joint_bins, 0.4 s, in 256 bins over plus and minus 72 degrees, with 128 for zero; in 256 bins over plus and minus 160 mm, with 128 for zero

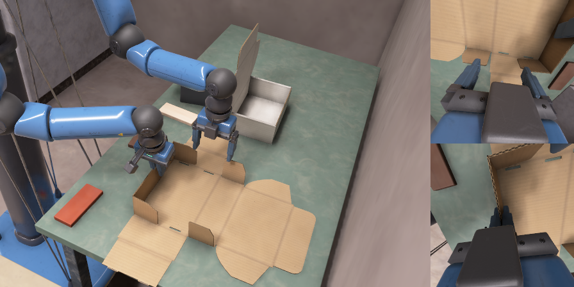R joints -28 2 91 13 -86 -62, 407 11 42, 1 25 -97, 100 -1 1, 7. L joints -15 18 81 0 -99 -76, 529 98 97, 0 0 -100, -100 2 0, 92. Torso joints 774. Base. Camera 777 -708 888, -21 71 -67, 92 37 9

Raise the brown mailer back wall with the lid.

128 128 128 128 128 128 0 130 145 102 128 137 126 250 128 128 128 128
